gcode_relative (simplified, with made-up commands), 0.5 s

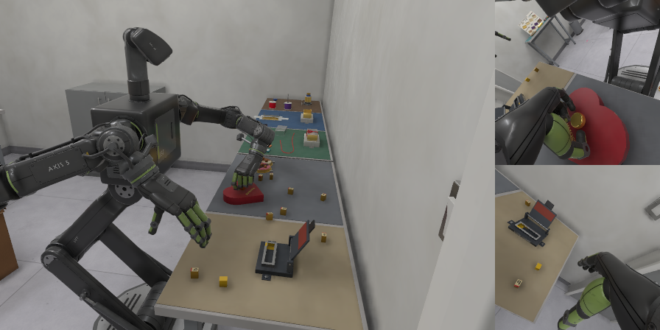R 288 -423 202, 0 0 -100, 100 -1 0, 96, tips 15 -12 123, 21 106 124, 4 106 125, -13 107 122, -28 104 102. L 333 147 33, 0 -1 -100, 47 88 -1, 24, tips 17 -20 106, 17 -75 107, 6 -44 74, -10 -41 66, -22 -39 60. Base. Camera 513 -1000 611, -13 92 -38, 99 15 3

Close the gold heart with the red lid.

T2 G91 G1 X0.2 Y-0.1 Z-1.3 A0.0 B0.0 C0.0 S14.5
T2 M100 (thumb) 0.6 -6.4 0.4
T2 M100 (index) 0.5 8.7 0.1
